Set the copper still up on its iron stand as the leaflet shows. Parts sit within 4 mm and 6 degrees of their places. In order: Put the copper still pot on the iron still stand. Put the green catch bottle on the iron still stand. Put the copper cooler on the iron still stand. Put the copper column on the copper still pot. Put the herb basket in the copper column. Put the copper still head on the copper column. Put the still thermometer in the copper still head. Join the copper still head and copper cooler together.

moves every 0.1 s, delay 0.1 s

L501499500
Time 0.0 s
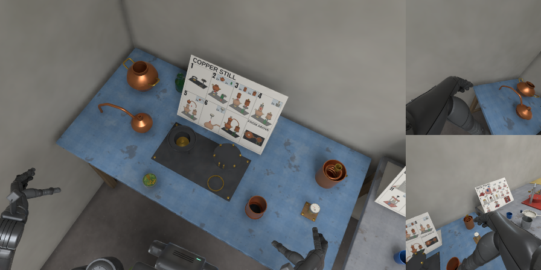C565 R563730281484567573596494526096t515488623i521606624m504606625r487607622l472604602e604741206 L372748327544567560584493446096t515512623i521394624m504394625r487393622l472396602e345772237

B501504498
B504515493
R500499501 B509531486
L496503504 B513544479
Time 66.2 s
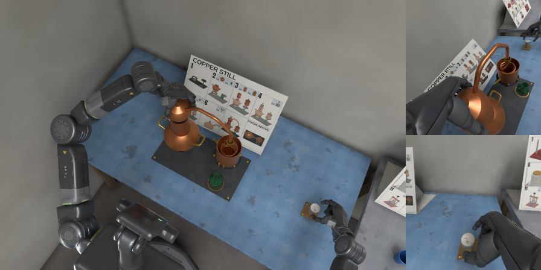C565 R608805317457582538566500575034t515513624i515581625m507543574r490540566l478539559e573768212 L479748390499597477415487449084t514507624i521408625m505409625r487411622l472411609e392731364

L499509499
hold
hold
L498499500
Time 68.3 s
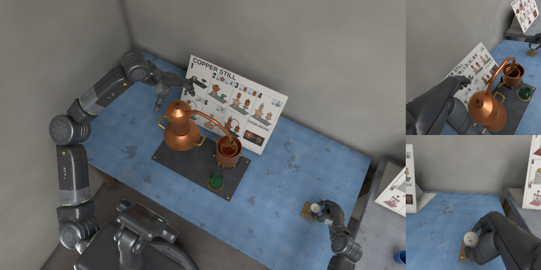C565 R607806318457582538566500575019t515523624i515570625m507543571r490540563l479539556e574768212 L473735394505597475420488441096t514527615i521384618m504384619r488384616l473390599e391727362

R476447501500500500500m500500497r500500497l500500498 L438514500495480492500t501497502
R467447501m500500497l500500498 L448529499496480492500
R461450501m500500497r500501497l500500498 L459541499496480492500t500499500
R457452502 L468545499497482493500
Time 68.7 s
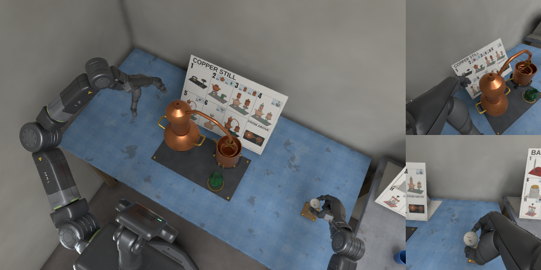C565 R600788318457582538567500575019t515523624i515571625m507543567r490540560l479540554e573765211 L451739394523593473438492422096t516522617i521384618m504384619r488383616l472387596e365735359

R456453502m500501498r500501498l500501498 L475538499498486494500e463527486
R454454503 L485523499499492497500e478513489
R453455503e502486509 Le491503494
R452458506m500501498r500501499l500501499
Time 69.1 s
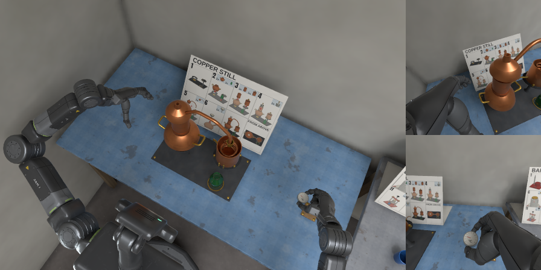C565 R584770319457582538567500574019t515523624i515571625m507544564r490541557l478541552e573763211 L442754394535590475454494412096t515522617i521384618m504384619r488383616l472386596e350747354

R451459508 L500499499500500500500
R449462512
R448465514r499501499 L499499499
R447467517
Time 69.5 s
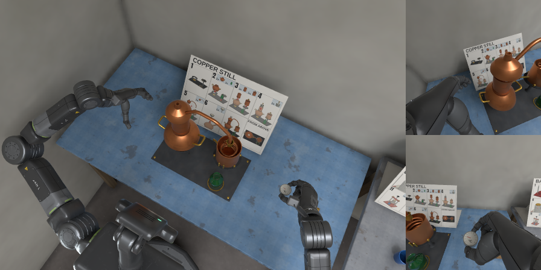C565 R565755322457582538567500574020t515523624i515571625m507545562r490542556l478542551e574757218 L442755394535590475454494411096t515522617i521384618m504384619r488383616l472386596e349746353

R446469519e499472535
R446472521e496469536
R445474523e493467538
R445476524
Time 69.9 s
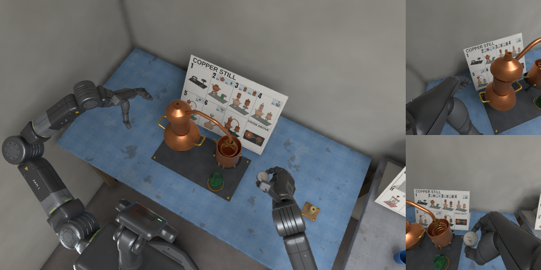C565 R545743330457582538567500575020t515523624i515571625m507545562r490542556l478542551e574746231 L442755394535590475454494411096t515522617i521384618m504384619r488383616l472386596e349746354

R446478525
R446480527
R447481528e479470543
R446482529e474469543
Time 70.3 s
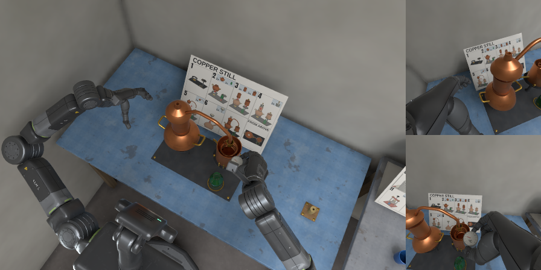C565 R524735340457582538567500575020t515523624i515571625m507545562r490542556l478542551e569734247 L441755394535590475454494411096t515522617i521384618m504384619r488383616l472386596e349746353

R447483530e471471542
R447483531e467474543
R448483532e463476542
R450483534e460478539
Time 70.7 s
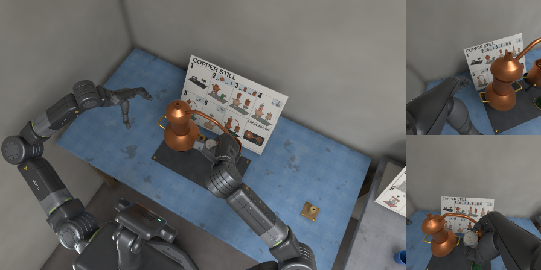C565 R503728352457582538567500575020t515523624i515571625m507545562r490542556l478542551e558723264 L441754394536590476454494411096t515522617i521384618m504384619r488383616l472386596e349746353

R452484536e457481538
R455484538e454485538
R460485543501500501500e452490538
R474487550
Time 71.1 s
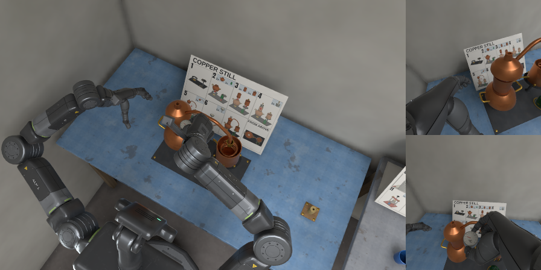C565 R484722366457582537566500575020t515523624i515571625m507545562r490542556l478542551e541715279 L441754394536590475454494411096t515522617i521384618m504384619r488383616l472386596e349746353

R487491554
R499501549
R504509538
R505509521
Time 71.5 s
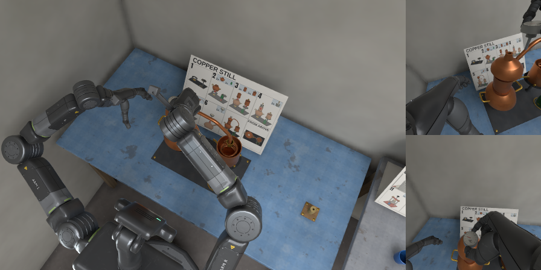C565 R476720386457582537566501575020t515523624i515571625m507545562r490542556l478542551e525715292 L441755394536590475454494411096t515522617i521384618m504384619r488383616l472386596e349746354

hold
hold
hold
hold
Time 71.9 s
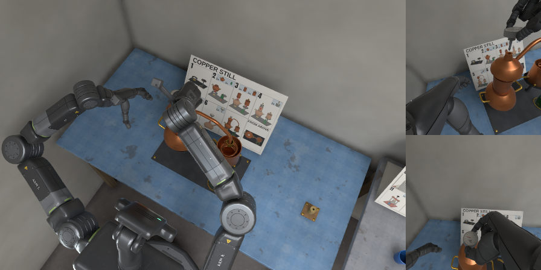C565 R477722391457582538566500575020t515523624i515571625m507545562r490542556l478542551e523718295 L441755394536590475454494411096t515522617i521384618m504384619r488383616l472386596e349746353

hold
hold
R502499498 L502498499
R502499497
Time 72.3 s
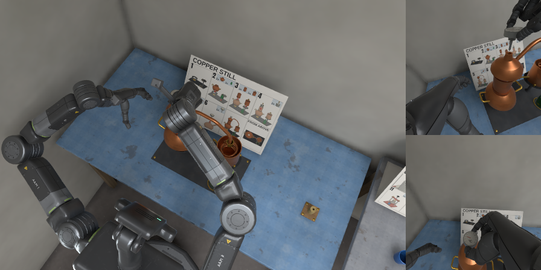C565 R477722392457582538566500575020t515523624i515571625m507545562r490542556l478542551e523718295 L441755394536590475454494411096t515522617i521384618m504384619r488383616l472386596e349746353

hold
hold
hold
R500501498501500498500 L500499498
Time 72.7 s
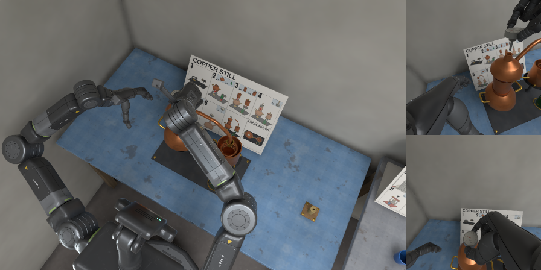C565 R478722391457582538566500575020t515523624i515571625m507545562r490542556l478542551e523718295 L442754394536590475454494411096t515522617i521384618m504384619r488383616l472386596e350746354

R500504498502500497500
R500510498
R501515498e506503500
R501518498
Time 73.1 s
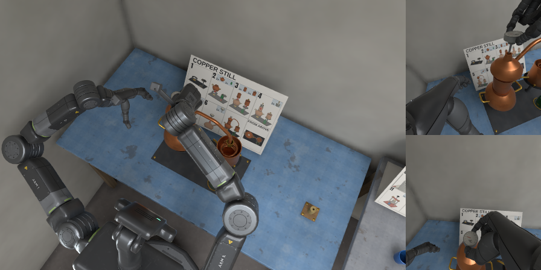C565 R478725391459582540566497575020t515523624i515571625m507545562r490542556l478542551e525718294 L442754394536590475454494411096t515522617i521384618m504384619r488383616l472386596e349746354

R500516498
R500511498
R500506498
hold
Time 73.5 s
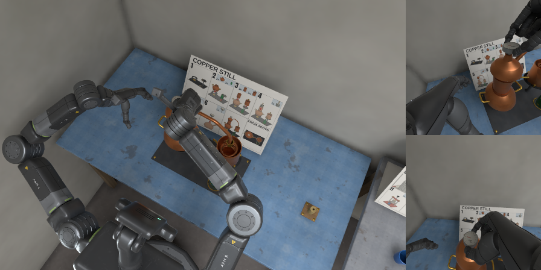C565 R478731391459582540566497575020t515523624i515571625m507545562r490542556l478542551e528720294 L442754394536590475454494411096t515522617i521384618m504384619r488383616l472386596e350746354

hold
hold
Rt500508499i501490498
Rt500503500i500497500
Rt500499500i500501500
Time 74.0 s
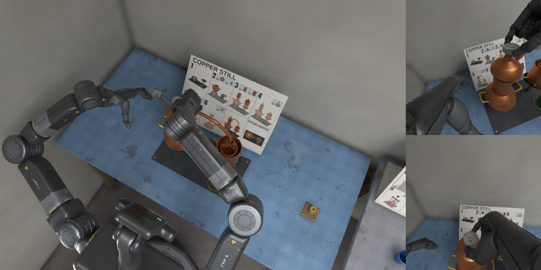C565 R478732391459582540566497575020t515522624i515571625m507545562r490542556l478542551e528720294 L442754394536590475454494411096t515522617i521384618m504384619r488383616l472386596e350746354

Rt500499500
Rt500498500i500502500
Rt500498500i500502500
Rt500494500i500506500m500499502r500499501l500499501
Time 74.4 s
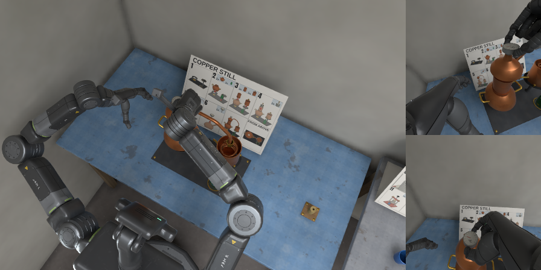C565 R478732391459582540566497575023t515521624i515573626m507545562r490542556l478542551e528720294 L442755394536590475454494411096t515522617i521384618m504384619r488383616l472386596e350746354

Rt500489500i500511500m500499506r501497503
Rr500498506l500499504
Rm500500506r500499504
Rm499500506r500500503l501499506
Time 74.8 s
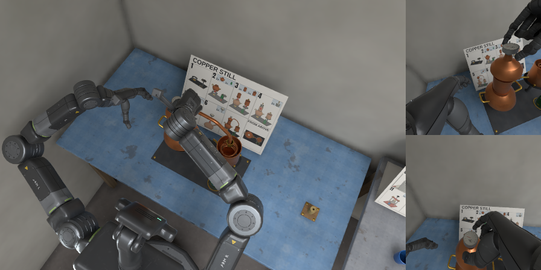C565 R478732391459582540566497575038t515511624i515583626m507544568r490540560l478540553e528720294 L442755394536590475454494411096t515522617i521384618m504384619r488383616l472386596e350746354

Rm499500505r500501504
Rm500500504l501499504
Rr500501503
Rr500500502
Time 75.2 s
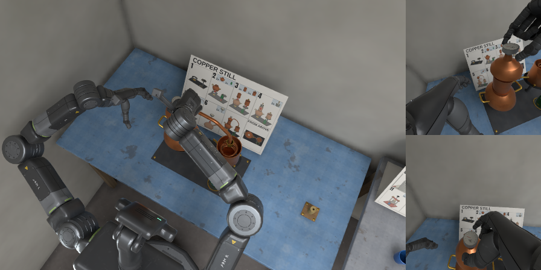C565 R478732391459582540566497575040t515509624i515584626m506544574r490541565l479539559e528720294 L442755394536590475454494411096t515522617i521384618m504384619r488383616l472386596e350746354

hold
R502496498
R506487493
R512474487
R515459484
R514449485
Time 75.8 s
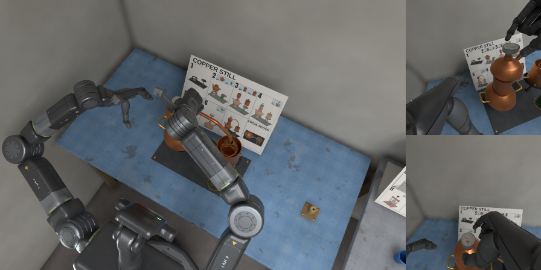C565 R480728389459582539566497575040t515509624i515584626m507544574r490541566l479539559e529719293 L442755394536590475454494411096t515522617i521384618m504384619r488383616l472386596e350746354

R508449491e479482495
R501456497
R498472500
hold
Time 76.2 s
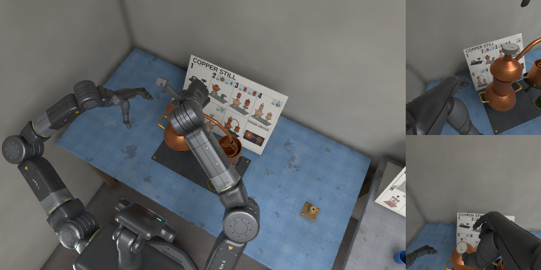C565 R483710386459582539566498575040t515509624i515584626m507544574r490541566l479539559e523712290 L442754394536590475454494411096t515522617i521384618m504384619r488383616l472386596e349746354

hold
R502499498
hold
hold
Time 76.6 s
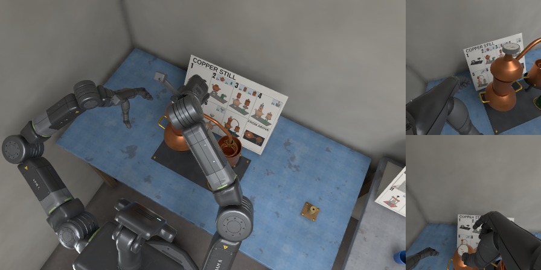C565 R483707386459582539566498575040t515509624i515584626m507544574r490541566l479539559e520712290 L442755394536590475454494411096t515522617i521384618m504384619r488383616l472386596e350746354

hold
R499498498
hold
hold
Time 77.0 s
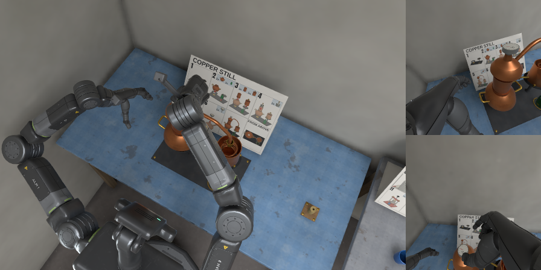C565 R483707386459582540566497575040t515509624i515584626m507544574r490541566l479539559e520712290 L442754394536590475454494411096t515522617i521384618m504384619r488383616l472386596e349746354

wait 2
Rt500495501i500508499m499501505r500500501
Rt500480499i502523495m498510522r499500513l500499507
Rt500465491i504536488m497544540r497523542l499505528
Rt499463484i505534485m498577530r497566546l495539545
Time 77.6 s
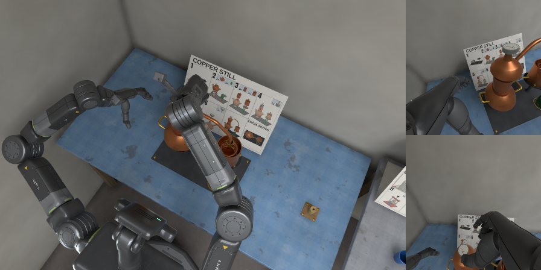C565 R483706386459582540566497575051t515503625i516593624m506545582r490540569l479539561e520711290 L442755394536590475454494411096t515522617i521384618m504384619r488383616l472386596e350746354

Rt498474484m499576510r498582526l490579523
Rt499487490i502512492m501547493r500564501l490579496
Rt501495495i501505496m501517493r501533489l498549479
Rt501498497r500514492
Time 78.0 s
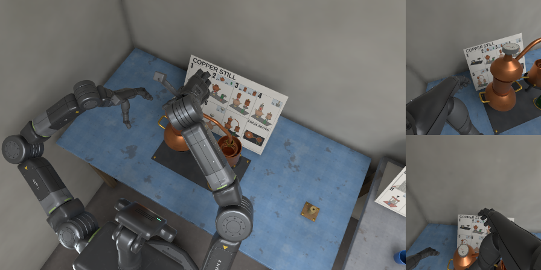C565 R483706386459582540566497575096t514466609i520627610m503626611r487617612l469609599e520711290 L442755394536590475454494411096t515522617i521384618m504384619r488383616l472386596e350746354

R502500496500501500500t501503503i500495504m500497503r500499502l503496504 Lt500498501i500502501m500502501r500502501l500502501
R512506488500505501500t500511509i500489509m500491508r500490509l503490510 Li500501500m500501500
R524513477500511502500t500511509i500487510m500488510r500488509l502489510 L502497499t500500501i500501501m500502501
R537520467500516503500t500511507i500487509m500488509r500487509l501495504e543501474 L512491500498498497500t500499501m500500501
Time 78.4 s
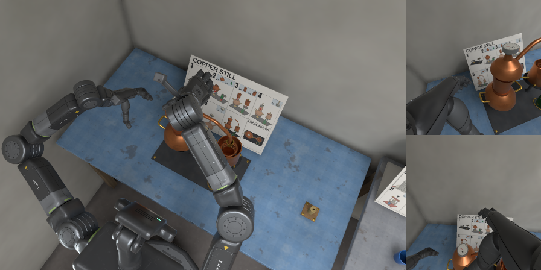C565 R484707385459582540568498573096t515468611i521625612m504626612r487625610l471618592e522711290 L442755394536590475454494411096t515521618i521386619m504385620r488384616l472388597e350746354

R542523462500518503500i500494504m500489507r500494504l500495504e542501469 L523483501496497494500t500494502i500502501m500501500
R544526461500519503500t500505502i500494503m500494503r500495503e540503468 L532477502495496491500t500499500i500501500m500499500
R542530462500519503500t500504502m500496502e536507470 L536475503494495490500t500496501i500502501m500501500
R539534464500520503500t500502502i500499501m500500501e532509472 L539474504494495489500t500503499i500499500
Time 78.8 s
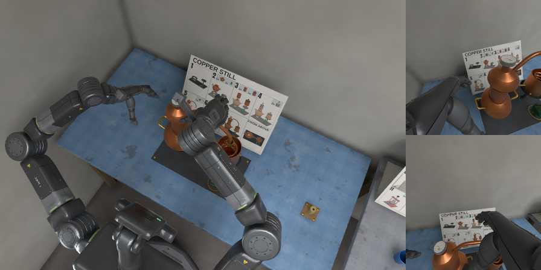C565 R499716373467580549583500556096t515479618i521613620m504613622r488613618l471610598e539712278 L449749394542586473456493410096t515518619i521387619m504386620r488385617l472389597e354743356

R536540466500520503500t500498498i500497502m500498501e529511475 L540477503494495489500t500499500i499500500m500501500
R532545469500520503500t500494497i500500501m500499500e525512479 L542486499495495490500t500494502i500502501m500502501
R528549473501519503500t500502500m500499500e521513485 L542499494497496491500t500502500i500499500m500500501l500500501
R524554477501520503500t500508503i500498500m500499500e517515492 L536512491i500499500m500499500
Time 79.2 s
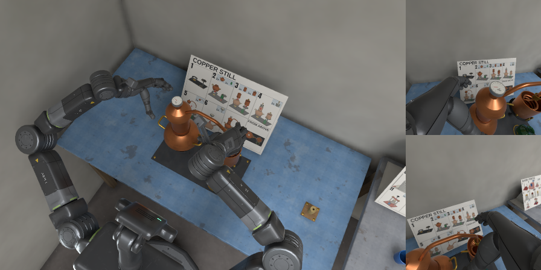C565 R514731360477578558595504532096t515479618i521610622m504611623r487612619l472609599e550716267 L465741396556577470461492408096t515517619i521387620m504386620r488385617l472389597e363738360

R520555483501520503500t500501500i500500499m500501500e513514498 L527518490499499497500
R515551491501518502500t500499500i501500500e507513506 L520520490
R511542497501515502500t500499500e503511511 L516518490
R505526500 L510512493
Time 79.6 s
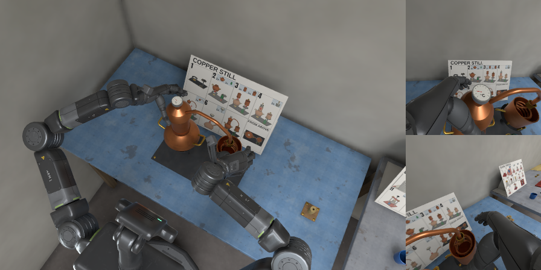C565 R523752354490577563600507507096t515481619i521610621m504611623r487612619l472609599e556721266 L477747393560574469463492408096t515520619i521386620m504385621r488385617l472389597e368739362

hold
hold
hold
hold
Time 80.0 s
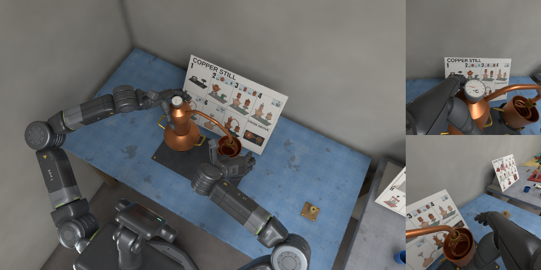C565 R524759354494576564600508500096t515483620i522610622m504612623r487612619l472609599e556723268 L479750391560574469463492408096t515520619i521386620m504385621r488385617l472389597e369739362

R501499499500501500500
Lt500495502i500504502m500503502r500502502l500502501
L500499498t500490505i500509505m500508505r500508505l500507505
L500500498t500487505i500512505m500512504r500512505l500510506
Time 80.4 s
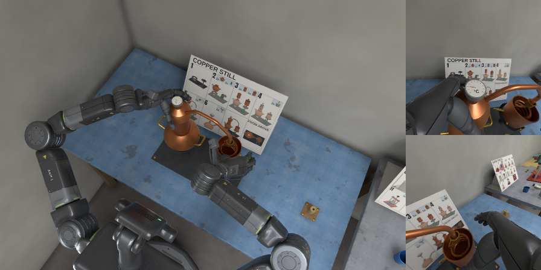C565 R524759354494576564600508499096t515483620i522610622m504612623r487612619l472609599e556723268 L479750391560574469463492408096t515518620i521388621m504387622r488386618l472390598e369739362

L500500498501500500500t500489504i500513504m500513503r500513503l501509506
Lt500489502i500511502m500512501r500512501l501508504
Lt500503499i500501500m500512500r500511500
Lt500506498m500512500r500511500l500503502
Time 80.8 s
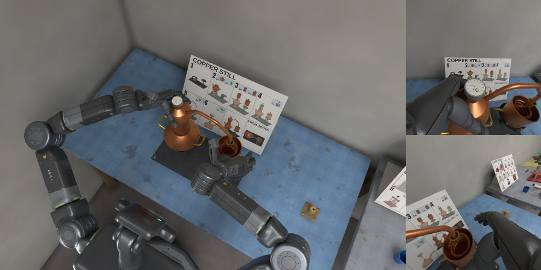C565 R524759354494576564600508499096t515483620i522610622m504612623r487612619l472609599e556723268 L479751391560574470463492407090t515507624i521401625m504402625r488402622l472401605e369740362

Lt500499500i500505501m500499500r500503500l500503502
R499500500 Lt500479503i500515502m500502500
R499508507 Lt501461503i500522502m500505500
R498517515 L500497499t501459501i499522501m500509500
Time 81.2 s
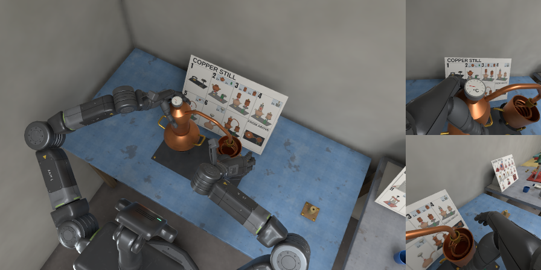C565 R524759354494576564600508499096t515483620i522610622m504612623r487612619l472609599e556723268 L479751391560574470463492407086t515506624i521404626m504406625r488407622l473405607e369740362

R498523520 L500490499t502457500i499528499m500515498r500501500l500501500
R498523519 L500481499i499530499r500506500l500505502
R498521517 L499468499t503459500m501516498
R499518514e495508515 L499461498m501515499
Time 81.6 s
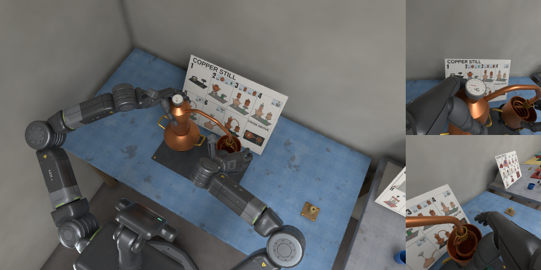C565 R523768362494577564600508499096t515483620i522610622m504612623r487612619l472609599e555727275 L479747391560574469463492408083t514504625i522405625m503407625r488408622l473410609e369739362

R499511509e496503509 L499461498
Re498501504 L500467498
L500479498
hold
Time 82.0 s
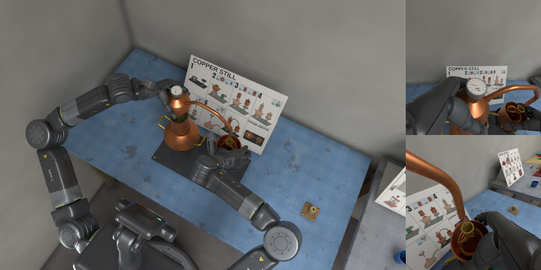C565 R523772366494576564600508499096t515483620i522610622m504612623r487612619l472609599e553728278 L479734391560574470463492407083t515504625i523406625m503407625r487409622l473411609e373733361

hold
hold
hold
Lt504458500i496527499r500505500
L500498498
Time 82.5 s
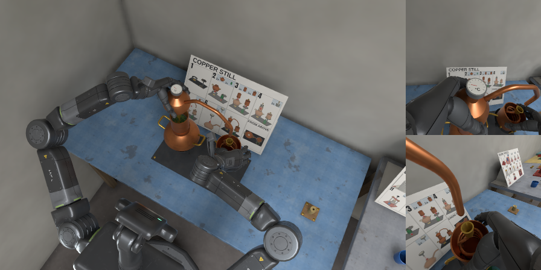C565 R523772366494576564600508499096t515483620i522610622m504612623r487612619l472609599e553728278 L479733391560574470463492407083t515504625i523406625m502407625r487409622l473411609e374732361

hold
L500498498
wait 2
R499499500t500504503i499493503m500494503r500495503l501493505 Lt501459500m503515499r501505500
R498500502t500509505i499488504m500489503r500489503l501488507 L501498498500500499500
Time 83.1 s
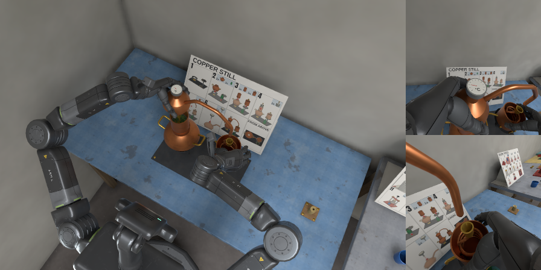C565 R523772366494576564600508499096t515483620i522610622m504612623r487612619l472609599e553728278 L479733391560574470463492407082t517504625i521406625m502407625r487410622l473411609e373732361

Rt500511504i500488503m500488502r500488502 L501498499499501498500
Rt500512502i500492501m500489500r500489501l500494503 L501498499499501497500t500459500
R501499499501501500500t500498499i501500500m500488500r500489500l500494503 L500497499499501497500
Rt500494498i500500501m500498500r500493500l500493503
